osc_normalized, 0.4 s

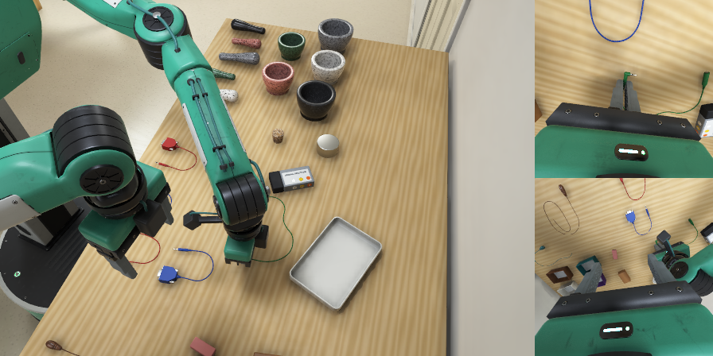R 668 -194 1062, 0 4 -100, 0 100 4, 83. L 744 -52 825, -1 0 -100, -25 97 1, 5. Camera 943 -374 1579, -26 55 -79, 91 42 0

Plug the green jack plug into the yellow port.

[0.067, -0.228, -0.082, 0.532, 0.001, 0.003, 0.60, -0.066, -0.283, 0.437, -0.421, -0.017, -0.134, 1.00]
